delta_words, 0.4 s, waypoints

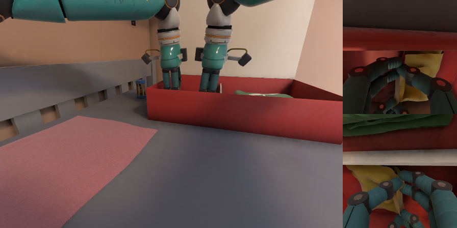R 101 120 421, -4 98 20, -30 18 -94, 0, tips 0 -5 143, 12 7 144, -12 6 145. L 16 120 450, 14 98 17, 26 -20 95, 0, tips 0 4 142, 12 -5 144, -12 -7 145. Base. Head 8 22. Camera 965, 0 37 93, 100 0 0

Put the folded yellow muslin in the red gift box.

R left 6 down 9 near 20 tipnear 5 tipleft 1t500515491i500487494m500486493 L left 6 down 9 near 21 tipnear 5 tipleft 1t500485491i500509495m500515493 B500500500
